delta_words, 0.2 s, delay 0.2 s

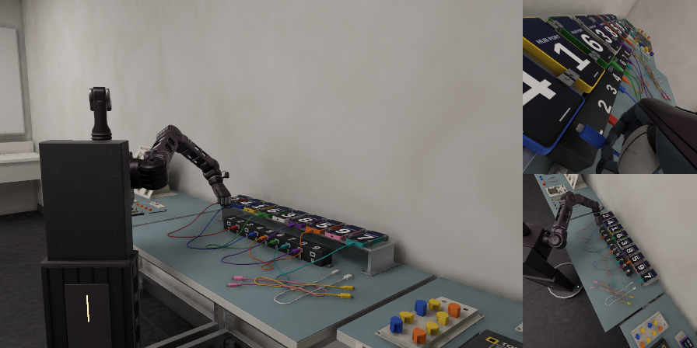R -153 476 1870, 4 100 3, 56 1 -83, 0, tips 15 32 90, 16 44 92, 5 38 53, -9 36 47, -18 35 43. Base. Camera 569, 0 17 99, 100 -1 0

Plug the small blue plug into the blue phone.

R right 4 away 4 tipaway 0 open 1t502515491i503486490m500500500r500500500l501499501 B500500500
